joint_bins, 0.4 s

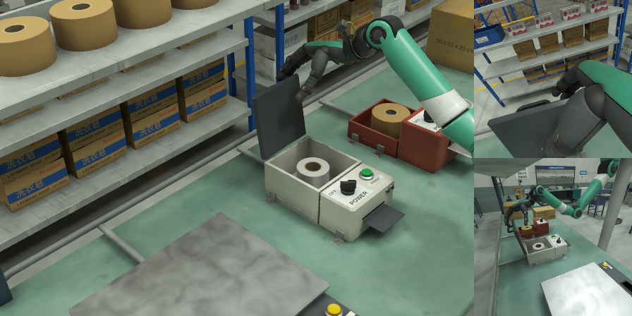R joints 0 35 91 15 -74 44, 859 107 204, 28 63 -73, 90 -43 -2, 94, tips 21 1 153, 30 115 155, 6 115 155. Camera -26 1101 913, 61 -55 -57, -69 -72 -5

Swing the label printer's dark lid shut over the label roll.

127 121 147 126 115 132 201 128 128 128 128 128 128 128 128 128
